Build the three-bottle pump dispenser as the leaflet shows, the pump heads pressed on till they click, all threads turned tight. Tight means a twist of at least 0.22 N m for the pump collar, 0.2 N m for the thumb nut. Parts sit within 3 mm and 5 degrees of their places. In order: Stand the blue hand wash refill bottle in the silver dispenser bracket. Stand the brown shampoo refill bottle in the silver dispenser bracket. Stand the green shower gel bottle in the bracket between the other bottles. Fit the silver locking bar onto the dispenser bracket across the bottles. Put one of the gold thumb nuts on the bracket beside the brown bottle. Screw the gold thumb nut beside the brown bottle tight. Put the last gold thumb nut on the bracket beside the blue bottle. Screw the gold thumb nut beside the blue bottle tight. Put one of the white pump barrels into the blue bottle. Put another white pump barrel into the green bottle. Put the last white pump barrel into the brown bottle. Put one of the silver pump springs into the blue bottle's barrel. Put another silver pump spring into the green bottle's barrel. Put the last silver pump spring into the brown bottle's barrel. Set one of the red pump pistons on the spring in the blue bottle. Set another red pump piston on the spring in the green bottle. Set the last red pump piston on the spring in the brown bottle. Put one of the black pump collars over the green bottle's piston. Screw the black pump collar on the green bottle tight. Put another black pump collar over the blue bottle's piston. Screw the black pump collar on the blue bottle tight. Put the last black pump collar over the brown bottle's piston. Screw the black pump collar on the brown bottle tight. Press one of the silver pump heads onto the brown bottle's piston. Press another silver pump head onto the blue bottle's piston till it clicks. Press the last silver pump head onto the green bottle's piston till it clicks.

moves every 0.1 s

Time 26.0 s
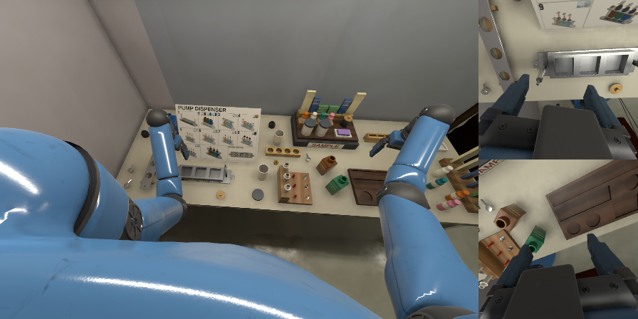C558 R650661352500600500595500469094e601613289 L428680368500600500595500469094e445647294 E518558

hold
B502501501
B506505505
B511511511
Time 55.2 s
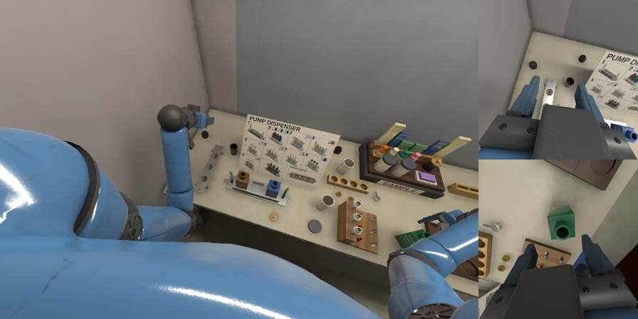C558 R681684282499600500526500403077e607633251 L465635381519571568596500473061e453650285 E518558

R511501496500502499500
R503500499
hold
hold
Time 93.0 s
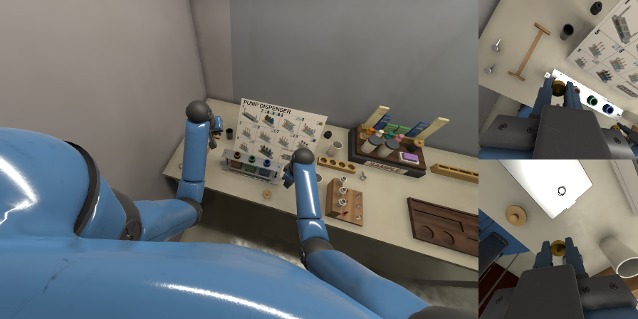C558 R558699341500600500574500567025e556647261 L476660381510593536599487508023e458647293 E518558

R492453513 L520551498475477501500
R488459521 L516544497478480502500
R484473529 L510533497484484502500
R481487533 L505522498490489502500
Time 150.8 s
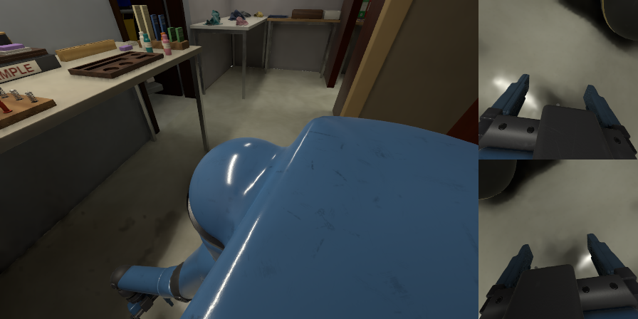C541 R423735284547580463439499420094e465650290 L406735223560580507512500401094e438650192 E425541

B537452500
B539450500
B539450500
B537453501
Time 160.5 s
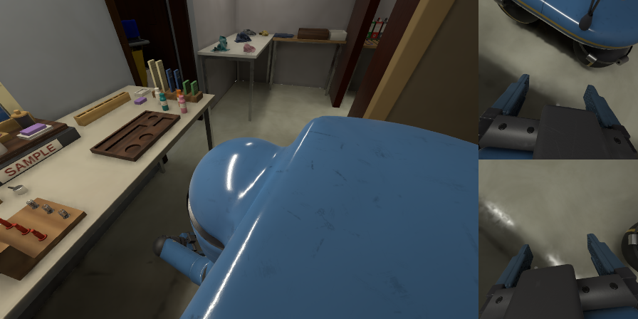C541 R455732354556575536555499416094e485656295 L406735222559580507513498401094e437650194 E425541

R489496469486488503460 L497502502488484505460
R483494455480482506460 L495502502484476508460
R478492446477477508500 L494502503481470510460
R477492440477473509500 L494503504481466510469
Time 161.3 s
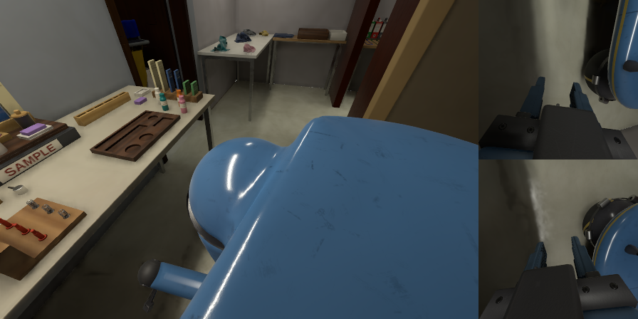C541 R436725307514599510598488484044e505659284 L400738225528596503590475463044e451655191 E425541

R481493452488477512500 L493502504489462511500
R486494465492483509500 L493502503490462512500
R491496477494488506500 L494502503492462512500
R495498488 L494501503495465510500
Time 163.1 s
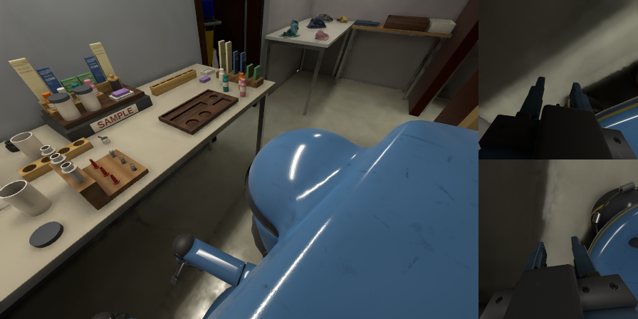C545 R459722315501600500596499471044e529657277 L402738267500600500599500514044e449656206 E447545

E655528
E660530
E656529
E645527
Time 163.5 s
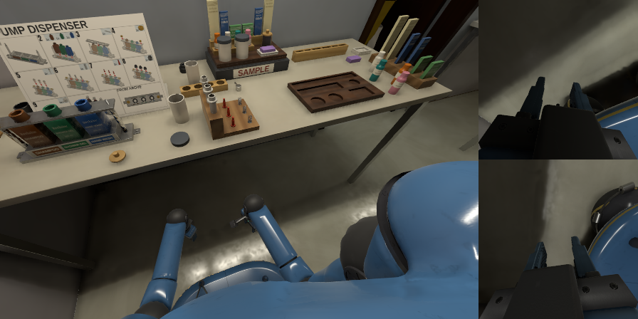C553 R522719323501600500556499417044e552655250 L448735322500600500585500448044e445654245 E486553

E626523
E601519
E571513
hold
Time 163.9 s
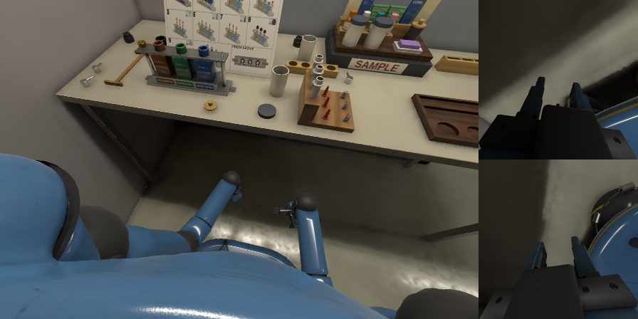C558 R562718304500600499510499401044e555653224 L496734337500600500551500414044e458652271 E514558

hold
hold
hold
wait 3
B500500499
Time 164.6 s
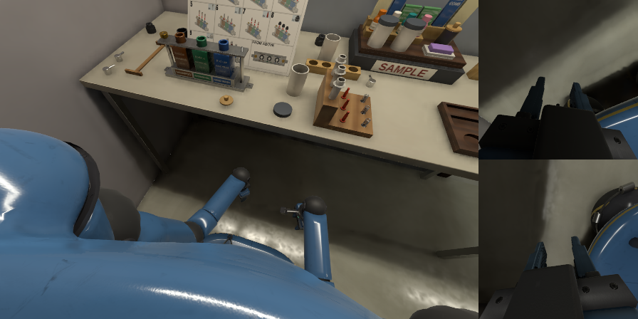C558 R566718300500600499504499400044e554653221 L502734338500600500546500411044e460652274 E518558

B501498494
B502495487
B504490478
B506486469
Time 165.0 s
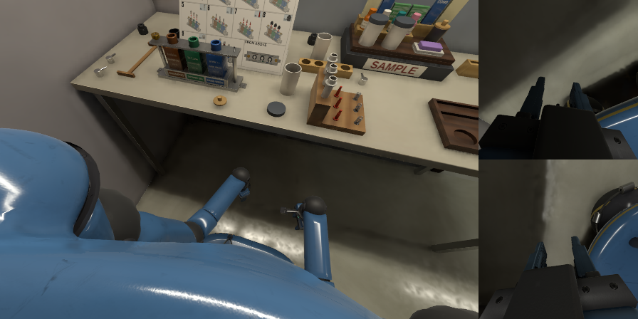C558 R566717300501600499504499400044e555653221 L502734338500600500546500411044e461652274 E518558

B508483461
B509480454
B510477448
B510474442
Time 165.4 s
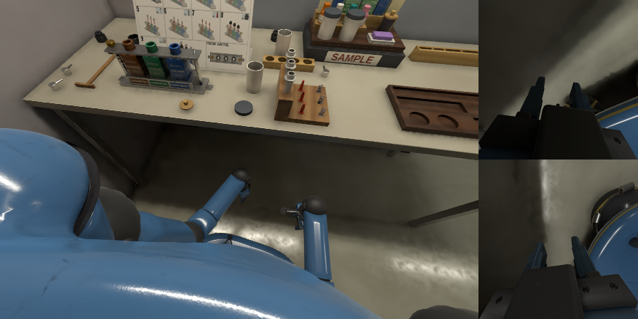C558 R566717300501600499504499400044e554653221 L502734338500600500546500411044e460652273 E518558

B511472436
B512470430
B513468426
B514466423
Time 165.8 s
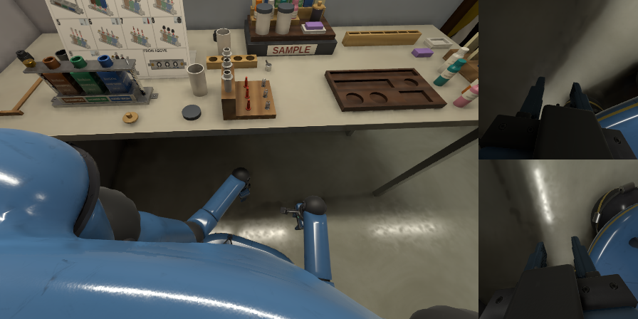C558 R566718300500600499504499400044e554653221 L502734338500600500546500411044e460652273 E518558

B514465422
B514465420
B513465419
B513464419
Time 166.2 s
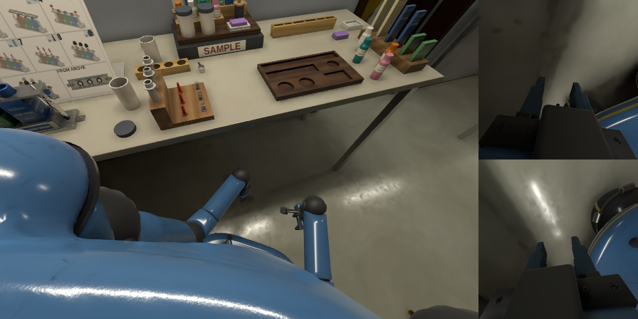C558 R566718300500600499504499400044e554653221 L502734337500600500546500411044e460652273 E518558

B514465421
B514466424
B513468427
B512470431
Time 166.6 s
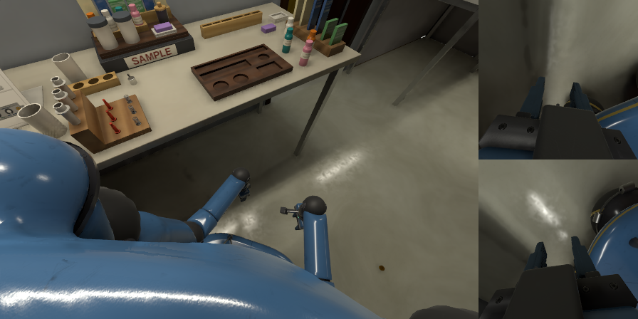C558 R566718300500600499504499400044e554653221 L502734337500600500546500411044e460652273 E518558

L500499500 B511472435
B511474441
B510477447
B509480454
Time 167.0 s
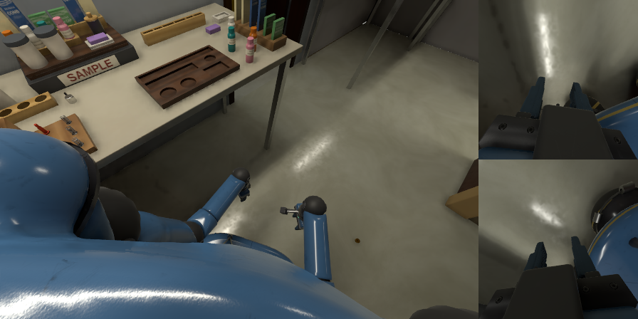C558 R566718300500600499504499400044e554653221 L502734338500600500546500411044e460652274 E518558

B507483461
B506487469
B504491477
B503494485
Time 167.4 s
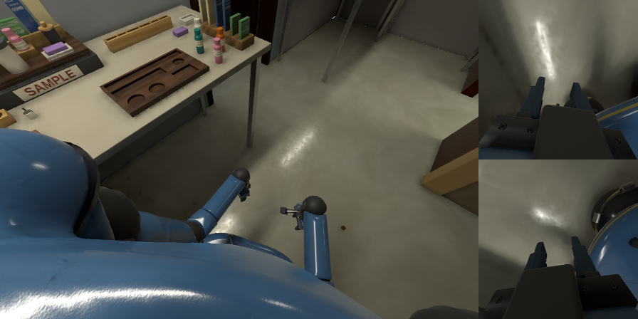C558 R566718300500600499504499400044e554653221 L502734338500600500546500411044e460652274 E518558

hold
B502500495
B505500490
B509500481
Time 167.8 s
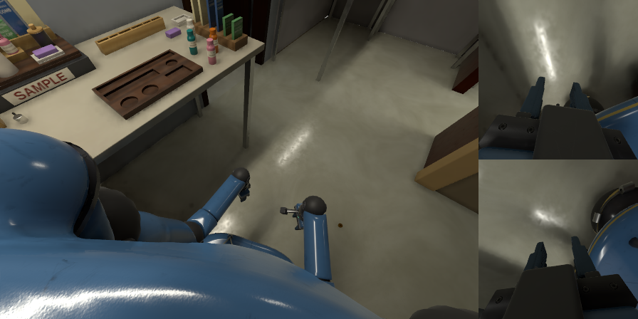C558 R566717300501600500504500400044e554653222 L502733338500600500546500411044e461652274 E518558

B514500472
B518500464
B521500457
B523500450
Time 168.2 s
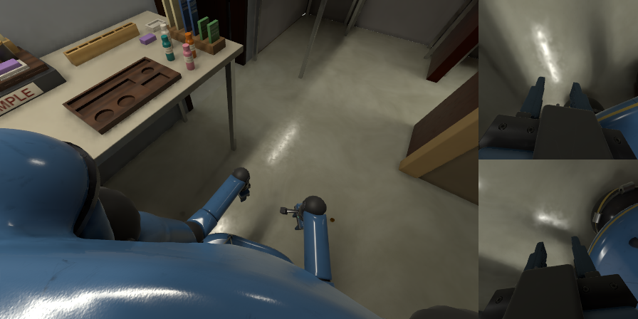C558 R566718300500600499504499400044e554653221 L502734338500600500546500411044e460652274 E518558

B526500443
B529500437
B532500432
B534500428
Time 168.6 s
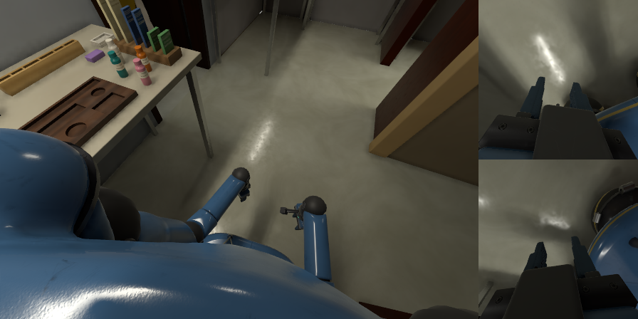C558 R566717300500600499504499400044e554653221 L502734338500600500546500411044e460652274 E518558

B535499425
B536499422
B537499421
B538499420
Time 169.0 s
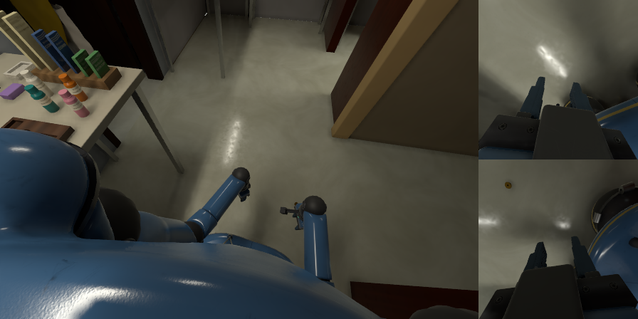C558 R566718300500600499504499400044e554653221 L502734338500600500546500411044e460652274 E518558

B538499419
B537499420
B536500422
B535500425
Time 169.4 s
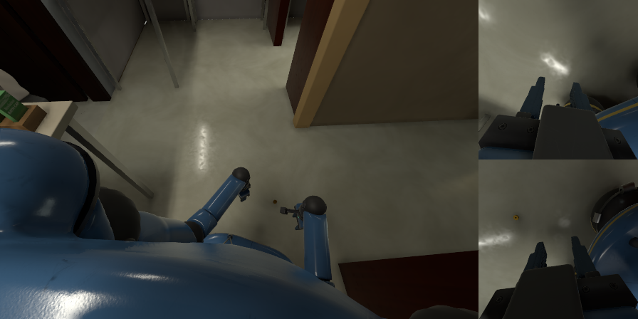C558 R566718300500600499504499400044e554653221 L502734338500600500546500411044e460652274 E518558

B534500428
B532499432
B529499437
B526500443
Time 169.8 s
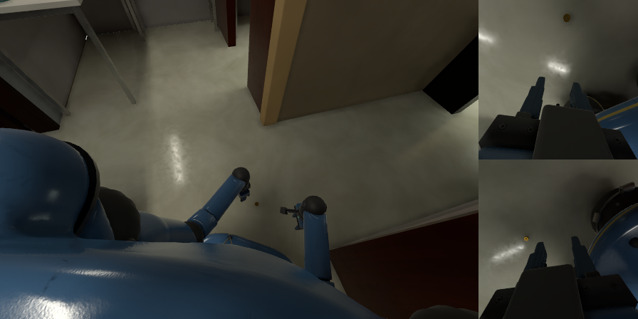C558 R566718300500600499504499400044e554653221 L502734337500600500546500411044e460652273 E518558

B523501450
B520501457
B517500464
B514500471
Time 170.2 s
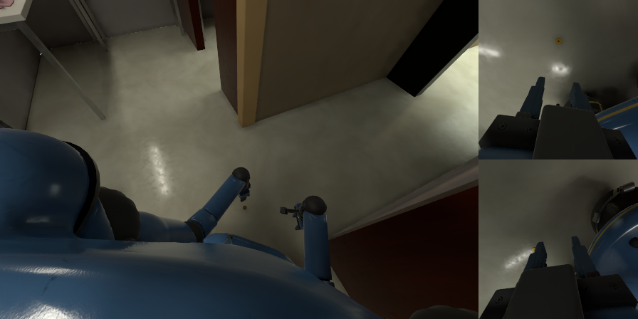C558 R566718300500600499504499400044e554653221 L502734338500600500546500411044e461652275 E518558

B510500480
B505500489
hold
hold
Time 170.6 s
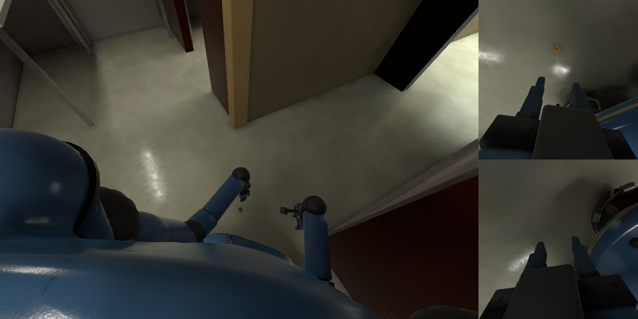C558 R566718300500600499504499400044e554653221 L502734338500600500546500411044e460652273 E518558

hold
hold
hold
R500502500 L500502500
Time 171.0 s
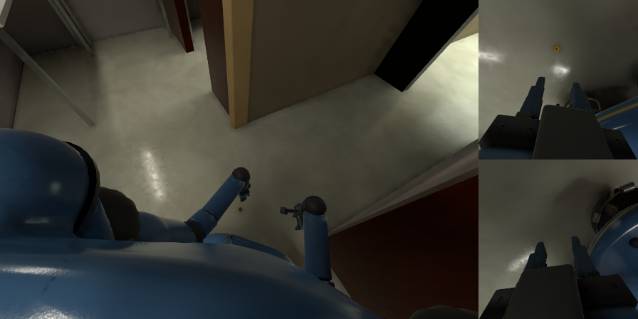C558 R566718300500600499504499400044e554653221 L502734338500600500546500411044e460652274 E518558

R500506500e500506500 L500506500e500506500
R500511500e500513500 L500511500e500513500
R500516500e500518500 L500516500e500518499
R500520500e500520500 L500520500e500520500
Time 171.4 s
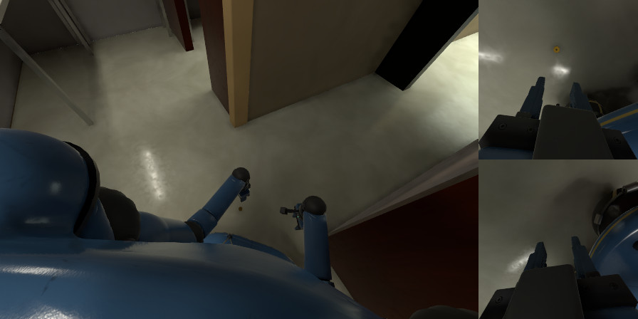C558 R566718300500600499504499400044e554653221 L502734338500600500546500411044e460652274 E518558

R500525500e500521500 L500525500e501521501
R500526500e500521500 L500526500e501521501
R500522500e500521500 L500522500e500521500
R500519500e500521500 L500519500e500521500
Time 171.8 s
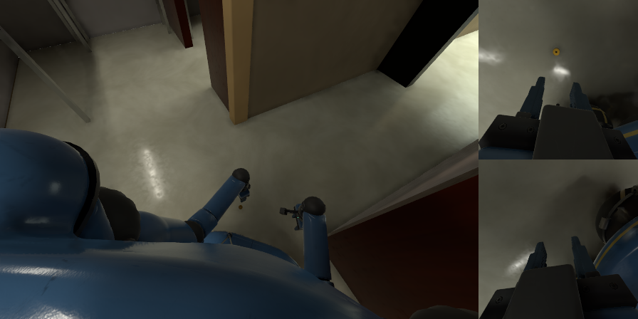C558 R566719300500600499504499400044e554653221 L502735338500600500546500411044e460652274 E518558

R500519500e500520500 L500519500e500521500
R500521500e500520500 L500521500e500520500
R500520500e500520500 L500520500e500520500
R500519500e500520500 L500519500e500520500
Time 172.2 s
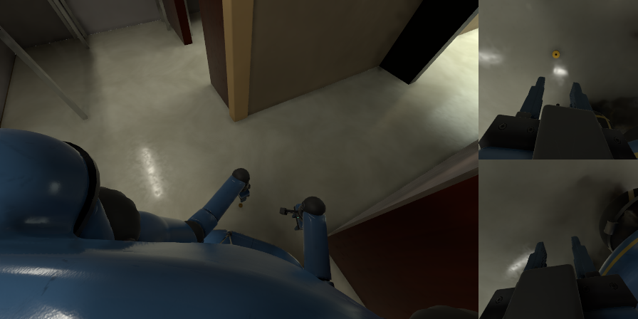C558 R566719300500600499504499400044e554653222 L502735338500600500546500411044e461652274 E518558

R500520500e500520500 L500520500e500520500
R500521500e500520500 L500521500e500520500
R500518500e500520500 L500519500e500520499
R500519500e500520500 L500519500e500520500
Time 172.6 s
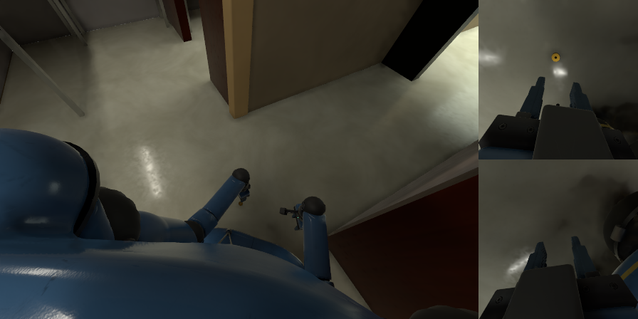C558 R566719300500600499504499400044e554653222 L502735338500600500546500411044e461652274 E518558

R500520500e500520500 L500519500e500520500
R500520500e500520500 L500519500e500520500
R500518500e500520500 L500519500e500520499
R500519500e500520500 L500520499e500520499
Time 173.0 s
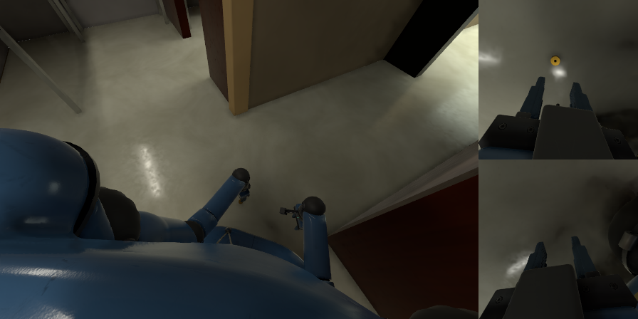C558 R566719300500600499504499400044e554653222 L502735338500600500546500411044e461652274 E518558

R500519500e500520500 L500519500e500520499
R500516500e500520499 L500516500e499520499
R500511500e500517499 L500511500e499518498
R500506500e500510499 L500505500e499510499
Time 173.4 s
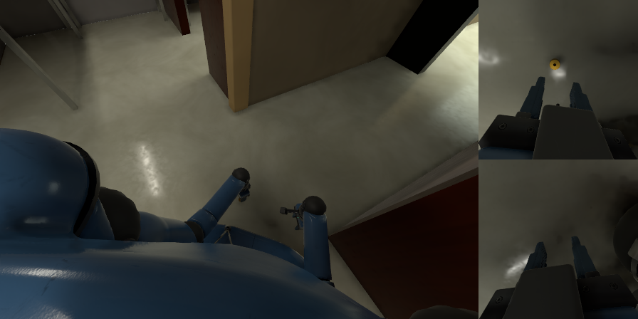C558 R566718300500600499504499400044e554653221 L502734338500600500546500411044e460652274 E518558

R500501500
hold
hold
hold
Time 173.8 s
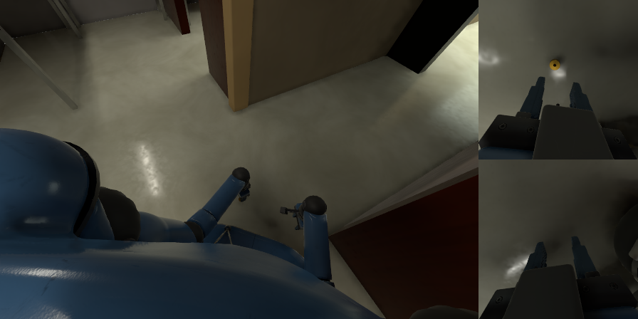C558 R566717300500600499504499400044e554653221 L502733338500600500546500411044e460652274 E518558

L500502500
L500509502
L500517504
L500522505
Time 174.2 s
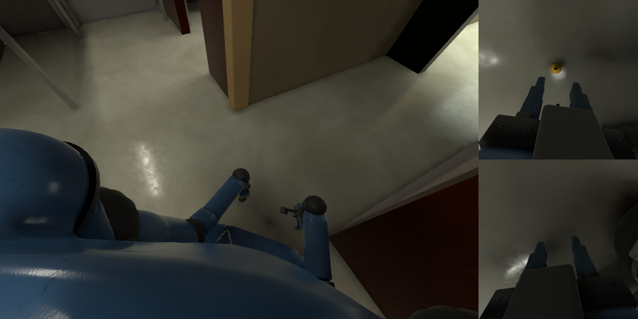C558 R566717300500600499504499400044e554653221 L502739339500600500546500411044e461652275 E518558

L500523505
L500519504
L500514503
L500507502
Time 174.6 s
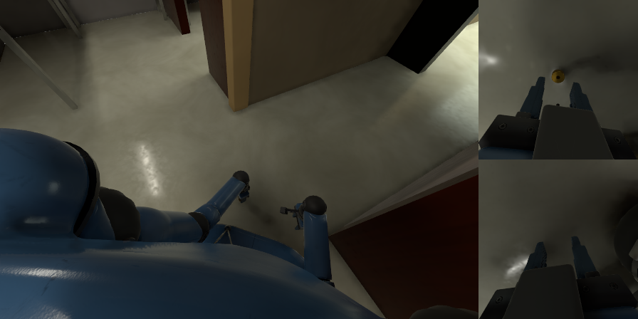C558 R566717300500600499504499400044e554653221 L502746340500600500546500411044e464650280 E518558

L501502501
hold
hold
L500511500
L499521499501500500500
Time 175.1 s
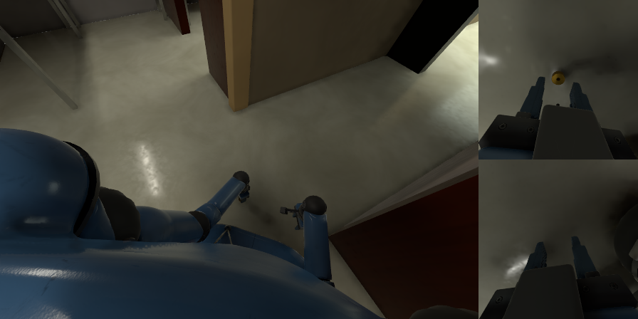C558 R566717300500600499504499400044e554653221 L502748341500600500546500411044e465650282 E518558

L499522499
L500518500500500500470
L500510500
L500503500
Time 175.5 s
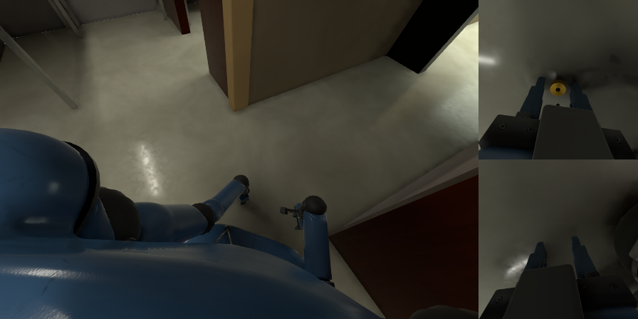C558 R566717300500600499504499400044e554653221 L502756340500600500546500411044e468648287 E518558

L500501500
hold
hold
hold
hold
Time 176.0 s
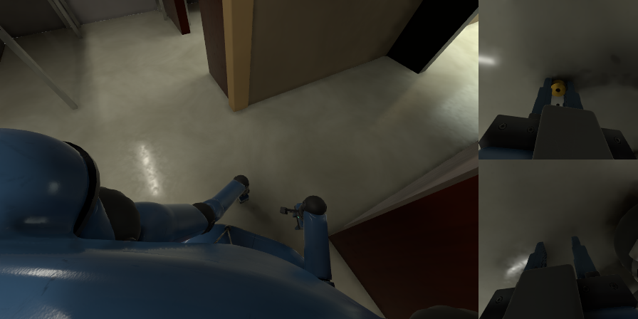C558 R566717300500600499504499400044e554653221 L502756340500600500546500411023e469648287 E518558

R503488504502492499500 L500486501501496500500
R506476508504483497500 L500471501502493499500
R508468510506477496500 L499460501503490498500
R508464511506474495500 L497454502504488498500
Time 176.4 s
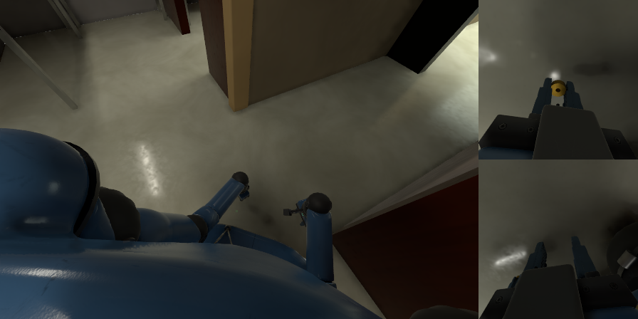C558 R569706303504600507531505405044e554653221 L502743341502600504556502417023e463651279 E518558

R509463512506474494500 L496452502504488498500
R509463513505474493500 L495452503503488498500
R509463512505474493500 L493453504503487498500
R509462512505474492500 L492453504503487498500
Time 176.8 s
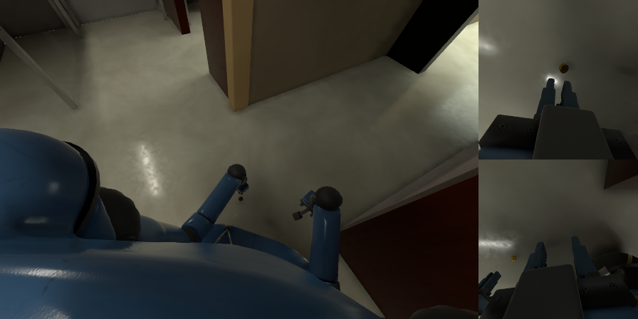C558 R573690309509598518566507426044e554653222 L499722342504599510571504429014e457653269 E518558

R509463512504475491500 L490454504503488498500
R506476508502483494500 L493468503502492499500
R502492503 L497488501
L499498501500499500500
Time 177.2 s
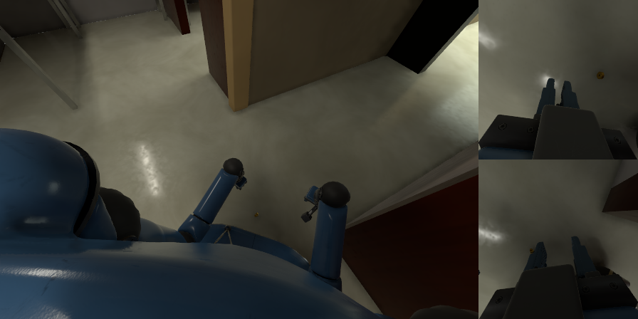C558 R575681312512597523580504441044e554653225 L497711343504599513577505437014e455653266 E518558

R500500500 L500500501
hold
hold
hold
